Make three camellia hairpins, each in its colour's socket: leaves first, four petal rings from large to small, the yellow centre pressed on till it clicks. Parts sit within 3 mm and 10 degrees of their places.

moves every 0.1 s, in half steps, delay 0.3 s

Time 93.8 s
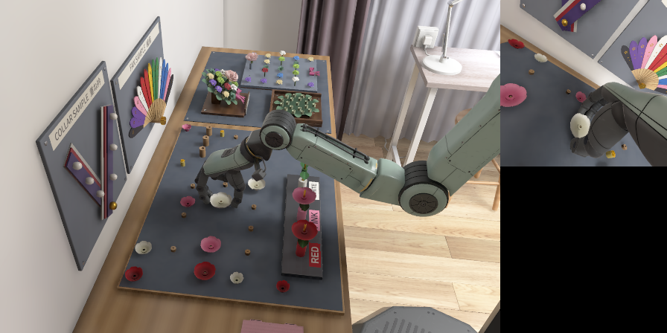C539 R490696451499600500405498530051t519520649i531590650m508591651r487548580e602662426

Rt500509499i500496499m500496499r500500496
Rr500500497
Ri500496500r500500497
Rr500501497
R500496500
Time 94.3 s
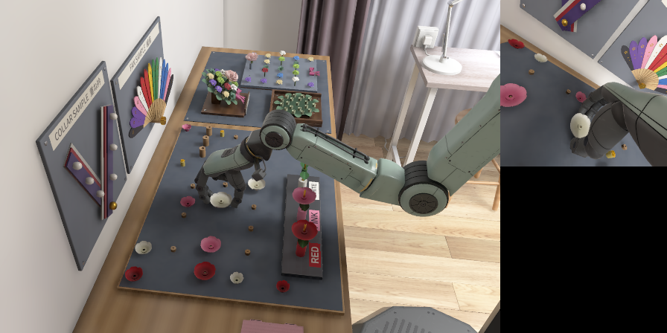C539 R490696451499600500405499530051t519520649i531590650m508590649r487548575e602662426

R507482502r500501497
R518468507
R543458513r500501497
R563450519
R577450524
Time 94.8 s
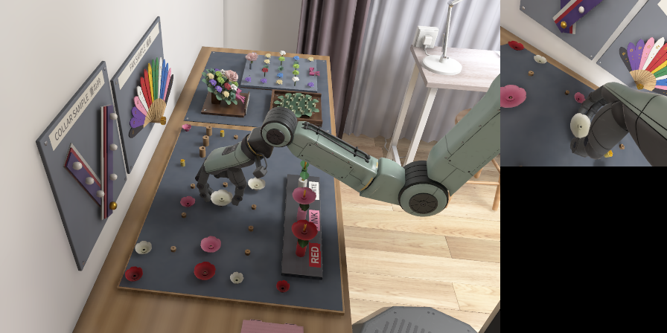C539 R491693451498600500405498530051t519520648i531590650m508590650r487549570e602662426

R580452524r500502499
R580456524
R581456526
R581456526
R581456526
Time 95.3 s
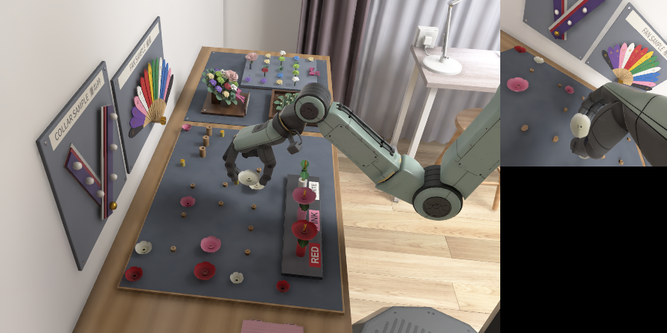C539 R510680457497600500405497530051t519520648i531590650m508590650r487551568e611665426

R577458524500498497500
R570462522
R557470519
R545476516
R530484510
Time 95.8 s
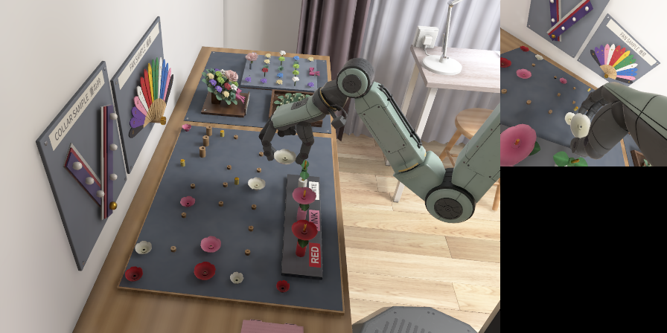C539 R532668463497600501404497529051t519520648i531590650m508590650r487552567e620666427

R518492507
R507496502
hold
R500500500
hold
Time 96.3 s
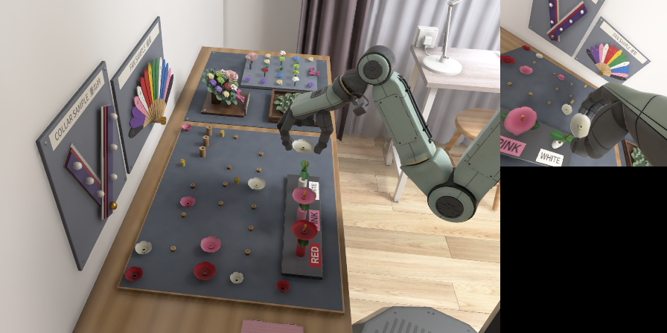C539 R541663466498600500404498529051t519520648i531590650m508590650r487552567e623667427

hold
hold
R509510493
R517520487
R514528489
R508530497
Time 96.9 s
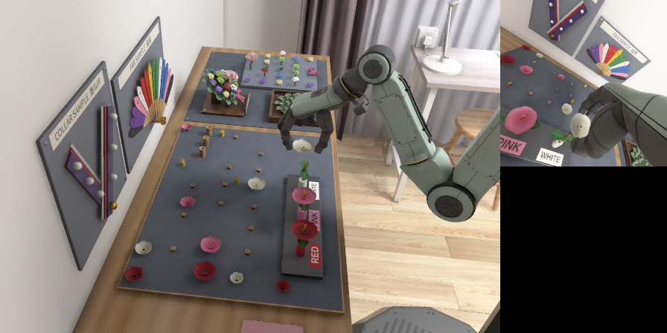C539 R541663466499600500404498529051t519520648i531590650m508590650r487552567e622667428

R500526503
R495516504
R497512502
R500510503
R500514500
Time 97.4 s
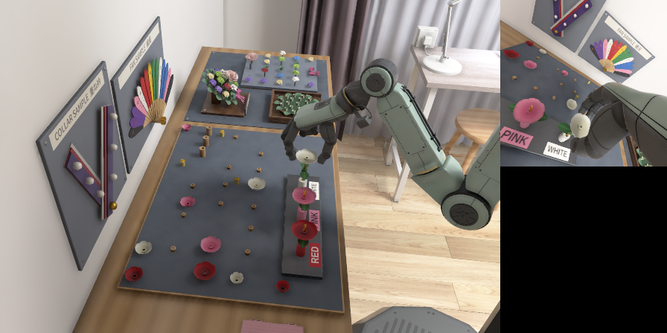C539 R543670465499600500404499529051t519520648i531590650m508590650r487552567e629668423

R502520499
R502524499
R502522499t501508499i499496499
R500512500
R500504500
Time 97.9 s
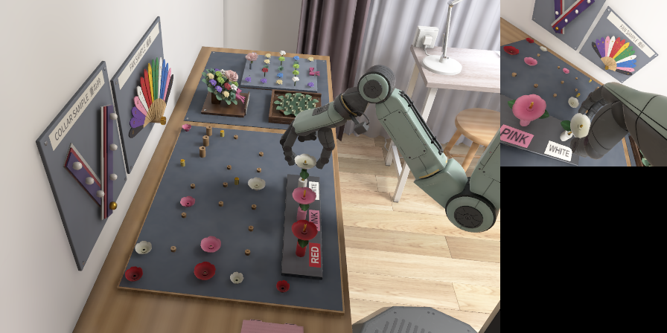C539 R543675465499600500404499529051t519520648i531590650m508590650r487552567e631668422

hold
hold
Rt501506500i500497500m500497500
Rt500502500i500499500m500499500
Rt500499500i500501500m500501500
hold
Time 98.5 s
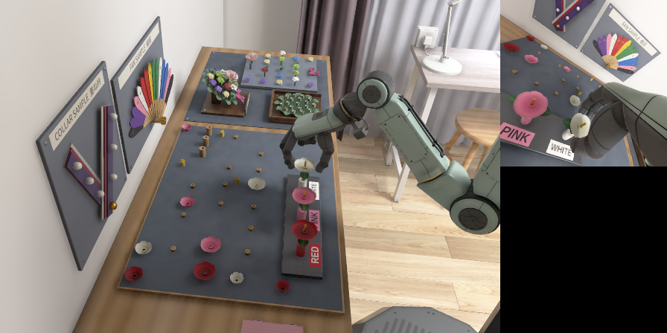C539 R543677465499600500404499529051t520520648i531590650m508590650r487552567e633668420

Rt500499500i500501500m500501500
Ri500501500m500501500
Rt500498500i500502500m500502500
Ri500502500
Rt500499500i500502500m500502500r500499503
Ri500502500r500499506
R500496500m500501500r500499506
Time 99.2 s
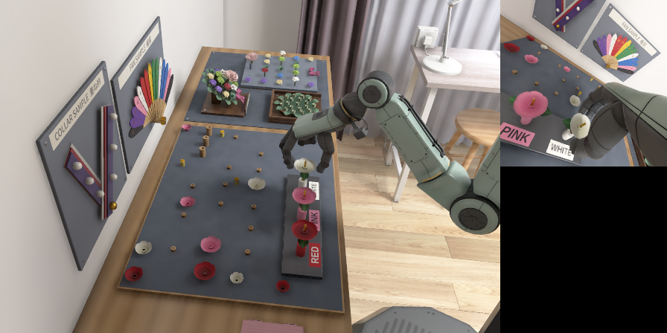C539 R543677465499600500404499529056t519517649i531592650m508593650r487552567e633668420

R500480500r500499506
R496460495500498500500r500498505
R479450476500494500500r500498505
R460452455500492500500
R447474438500492500500
